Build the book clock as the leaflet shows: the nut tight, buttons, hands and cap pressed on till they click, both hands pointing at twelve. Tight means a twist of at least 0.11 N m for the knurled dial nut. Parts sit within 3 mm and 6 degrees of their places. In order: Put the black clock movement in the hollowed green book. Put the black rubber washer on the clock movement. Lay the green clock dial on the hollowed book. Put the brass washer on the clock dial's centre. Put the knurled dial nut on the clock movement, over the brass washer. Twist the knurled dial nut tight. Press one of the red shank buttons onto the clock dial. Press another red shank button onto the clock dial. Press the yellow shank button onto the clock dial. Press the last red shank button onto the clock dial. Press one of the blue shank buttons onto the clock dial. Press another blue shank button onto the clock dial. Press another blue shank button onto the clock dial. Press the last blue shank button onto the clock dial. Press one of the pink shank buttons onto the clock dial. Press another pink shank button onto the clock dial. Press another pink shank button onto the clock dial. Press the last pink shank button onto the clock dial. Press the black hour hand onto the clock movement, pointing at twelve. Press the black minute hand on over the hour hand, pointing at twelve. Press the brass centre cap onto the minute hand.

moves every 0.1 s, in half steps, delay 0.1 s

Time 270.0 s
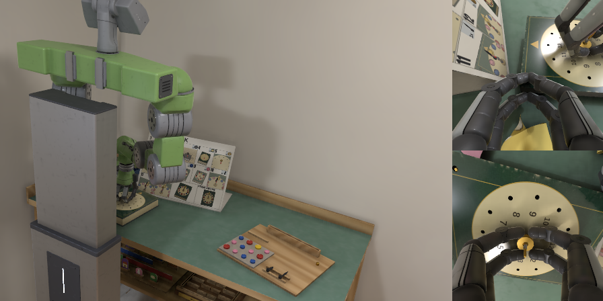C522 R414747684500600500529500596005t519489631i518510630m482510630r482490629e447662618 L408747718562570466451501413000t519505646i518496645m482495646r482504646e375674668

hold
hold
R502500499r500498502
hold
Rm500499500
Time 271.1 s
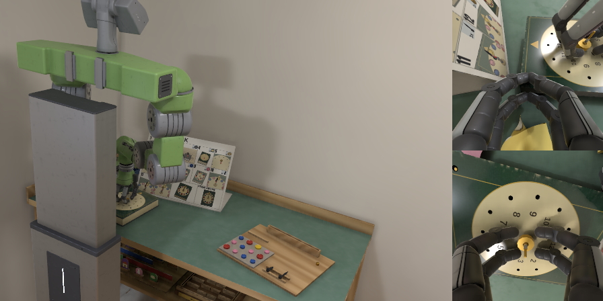C522 R414747684500600500529500596025t519479631i518520631m482520631r482480631e447662618 L408747718562570466451501413000t519505646i518496645m482495646r482504646e376674668

hold
hold
hold
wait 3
R498498501
R495498503
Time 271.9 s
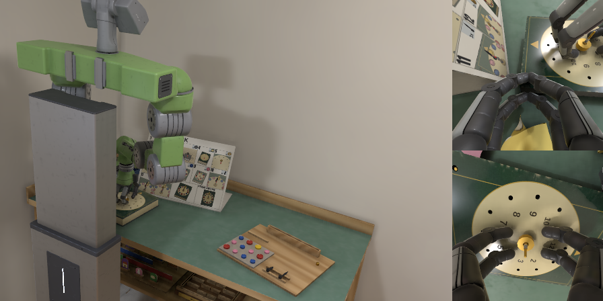C522 R414747684501600500529500596038t519473631i518527631m482527631r482473631e447662618 L408747718562570466451501413000t519505646i518496645m482495646r482504646e376674668

R495496503 L503506493
R498492501 L503500493
R501470497 L503478493
R504448495 L501450497502500503500
R528446484497490502500 L492424507511500507500t500473483i500536475m500536474r500464474
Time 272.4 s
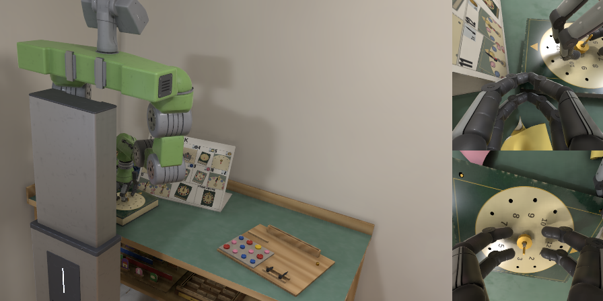C522 R414741685500600500529500596038t519473631i518527631m482527631r482473631e447660617 L408743718562571466451500413000t519504646i518495645m482495646r482504646e376672665

R556462469492478502500 L484410516518498510500t500470480i500539471m500539470r500461470
R576480460489470502500 L477402523523498512500
R586492456487466501500 L473400530526498512500
R592500455486464504500 L473400532527498514500
R593504457486462504500 L471402533528498516500
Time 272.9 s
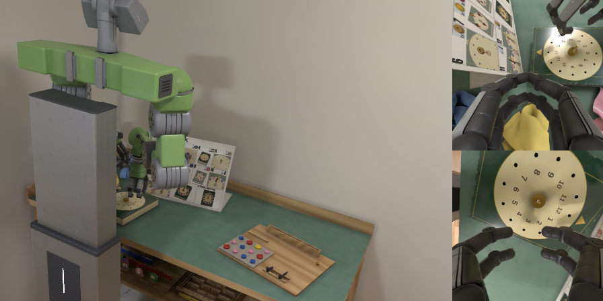C522 R433736675498600492503509600038t519473631i518527631m482527631r482473631e457659609 L402718725553583484453514413000t519504646i518495645m482495646r482504646e376664658

R594504454486462504500 L471402533528500516500
R594504454487464505500 L471402533527500514500
R594506454488464507500 L471402533529498513500
R595506453490464506500 L471404533530498515500
R595506453490464506500 L471404533530498515500
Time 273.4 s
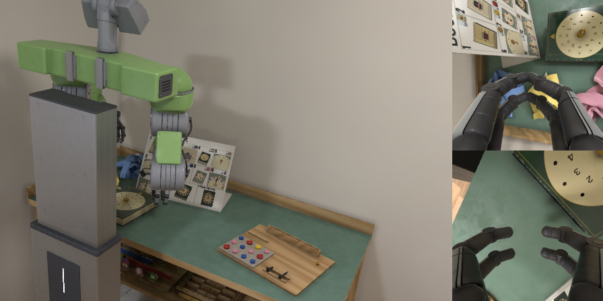C522 R457737664497598481470517594038t519473631i518527631m482527631r482473631e465660600 L394693735541591509451530418000t519504646i518495645m482495646r482504646e376656656

R596506454490464506500 L471404533530498515500
R596508454491462508500 L469406535530496515500
R598508453491462508500 L470408536531496514500
R598508453492464510500 L472414535531498514500
R598508453492464510500 L474424531529498513500
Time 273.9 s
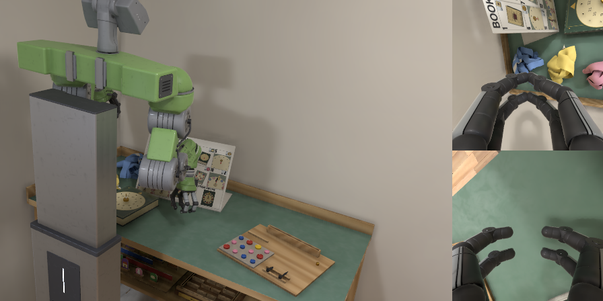C522 R482738652496596472440520577038t519473631i518527631m482527631r482473631e470662595 L385668746529589535448545428000t519504646i518495645m482495646r482504646e375651658

R599508455492464510500 L478444525522498510500
R599510455494464510500 L482466517516498507500
R601510454497464511500 L491484508509500504500
R601510454497462511500 L498494501505500501500
R602512456497462511500e520572498 Le497538530
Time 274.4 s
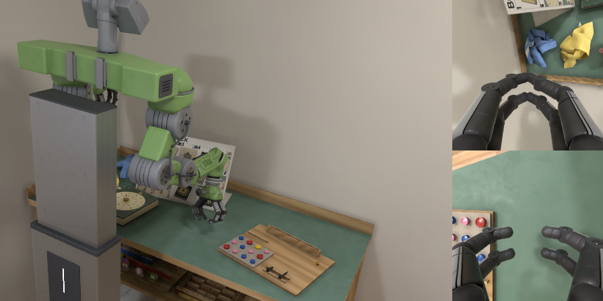C522 R508741641495594467416514552038t519473631i518527631m482527631r482473631e475666595 L381660751524585546446551433000t519504646i518495645m482495646r482504646e375651660

R602514456499464510500
R603514455501464509500e527560503 Le495534531
R602514456502462511500 Le496534533
R594516458502464511500 Le496534533
R587518462501468509500 Le496534533
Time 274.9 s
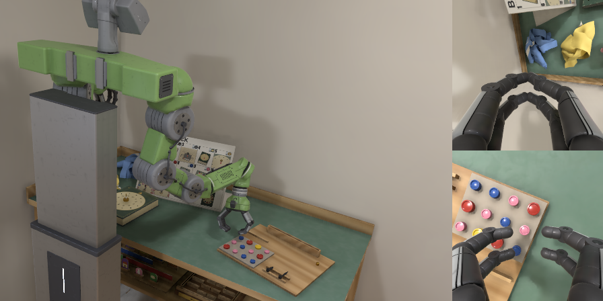C522 R532744631495594466403504525038t519473631i518527631m482527631r482473631e481679595 L382660751524585546446551433000t519504646i518495645m482495646r482504646e375651660

R569518471500476504500 Le496534533
R548518479501482502500 Le496534533
R525512487500490500500 Le496534533
R509504495500496500500 Le496534533
Le496534533
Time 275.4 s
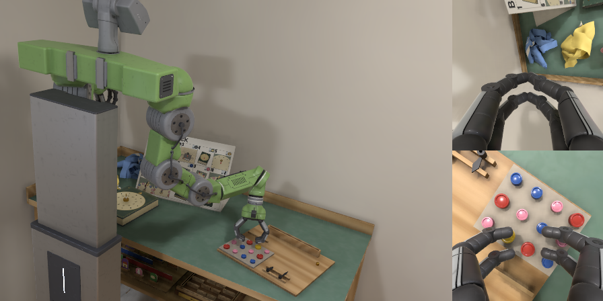C522 R546748625496594466400499509038t519473631i518527631m482527631r482473631e489682597 L382660751524585547446551433000t519504646i518495645m482495646r482504646e375651660

Le496534533
Le496534533
Le496534533
Le496534533
R498500501 Le496534533
Le496534533
Le496534533
